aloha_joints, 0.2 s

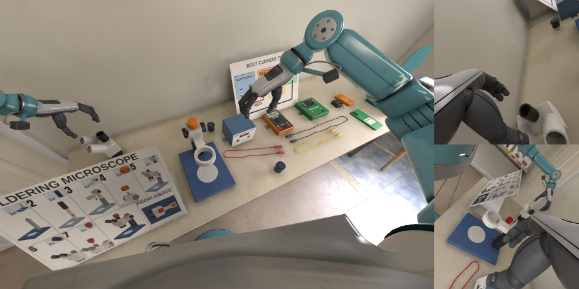R joints 73 50 -54 99 106 -85 -47, 456 -196 290, 0 0 -100, -5 100 0, 61, tips 15 9 124, 21 85 125, 4 85 125. L joints 65 60 -54 72 92 -61 -34, 572 411 203, 1 0 -100, -81 59 0, 73, tips 15 -3 124, 21 -91 126, 4 -91 125. Torso joints 325. Base. Camera 133 -12 610, 56 -9 -82, -16 -99 0
[1.138, 1.043, -0.936, 1.253, 1.613, -1.069, -0.591, 0.76, 0.015, -0.003, 0.124, 0.021, -0.091, 0.126, 0.004, -0.091, 0.125, 1.279, 0.873, -0.939, 1.728, 1.843, -1.478, -0.820, 0.64, 0.015, 0.009, 0.124, 0.021, 0.085, 0.125, 0.004, 0.085, 0.125, 0.325, 0.000, 0.000, 0.000]

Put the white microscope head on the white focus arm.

[1.124, 0.968, -0.916, 1.114, 1.702, -1.140, -0.883, 0.76, 0.015, -0.002, 0.124, 0.021, -0.090, 0.126, 0.004, -0.091, 0.125, 1.279, 0.874, -0.938, 1.729, 1.844, -1.477, -0.819, 0.64, 0.014, 0.008, 0.124, 0.021, 0.085, 0.125, 0.004, 0.085, 0.125, 0.325, 0.000, 0.000, 0.000]
